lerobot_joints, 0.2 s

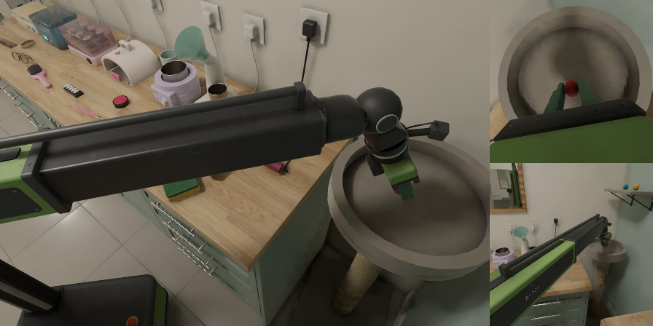R joints -5 375 -4 -63 8, 1058 68 985, 45 -2 -89, -4 -100 0, 30. Torso joints 713. Camera 722 -274 1538, 0 64 -76, 99 -10 -8
{"j1.pos": -4.7, "j2.pos": 374.6, "j3.pos": -3.6, "j4.pos": -63.2, "j5.pos": 7.7, "grip.pos": 27, "t1.pos": 713.3}

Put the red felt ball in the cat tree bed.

{"j1.pos": -4.7, "j2.pos": 373.3, "j3.pos": -3.6, "j4.pos": -62.9, "j5.pos": 7.7, "grip.pos": 26, "t1.pos": 685.5}
